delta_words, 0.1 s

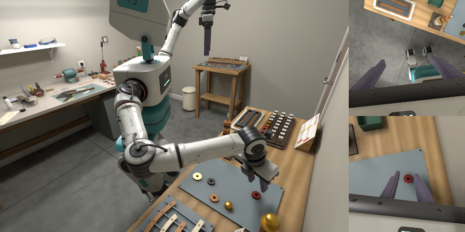R 275 544 440, 31 93 20, 52 1 -86, 41. L 165 164 979, 0 100 0, -22 0 -98, 128. Base. Camera 604, -3 49 87, 100 5 0

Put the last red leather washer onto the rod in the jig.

R right 2 down 11 near 7 tipaway 0 L right 0 B500500500
